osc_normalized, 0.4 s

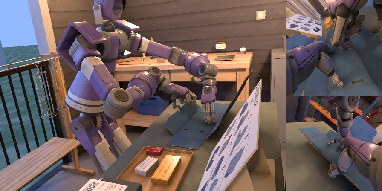R 428 13 47, 20 3 -98, 97 15 21, 28, tips 16 18 106, 16 78 108, 6 44 74, -10 40 66. L 539 1 13, 13 -2 -99, -7 100 -2, 96, tips 12 14 122, 21 -107 124, 5 -113 124, -13 -107 122. Base. Camera 763 -1093 468, -43 86 -28, 90 41 -11

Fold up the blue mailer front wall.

[-0.169, -0.090, -0.073, 0.010, -0.006, 0.003, 0.40, 0.003, -0.017, 0.013, 0.000, 0.000, 0.000, 0.000, 0.000, 0.000, 0.000, 0.000, 0.000, 0.000, 0.000, 0.000, 0.000, 0.000, 0.000, -0.94, 0.010, -0.007, 0.005, 0.000, 0.000, 0.000, -0.009, 0.035, 0.007, 0.000, 0.000, 0.000, 0.000, 0.000, 0.000]
